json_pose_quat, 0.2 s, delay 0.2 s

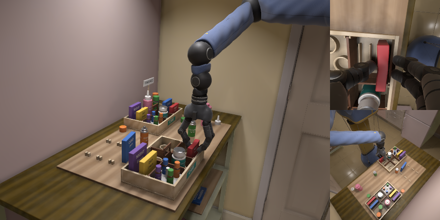R 601 -217 93, -1 2 -100, -100 -1 1, 30, tips 0 -29 177, 15 24 178, -15 23 178. Base. Camera 330 689 568, 39 -86 -34, -90 -43 5
{"arm": {"position": [0.601, -0.217, 0.093], "rotation": [0.000, -0.711, 0.703, 0.011], "gripper": 0.030, "thumb": [0.000, -0.029, 0.177], "index": [0.015, 0.024, 0.178], "middle": [-0.015, 0.023, 0.178]}, "base": [0.000, 0.000, 0.000]}

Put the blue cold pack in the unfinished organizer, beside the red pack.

{"arm": {"position": [0.617, -0.211, 0.134], "rotation": [0.001, -0.714, 0.700, 0.011], "gripper": 0.044, "thumb": [0.000, -0.034, 0.176], "index": [0.015, 0.032, 0.178], "middle": [-0.015, 0.033, 0.178]}}
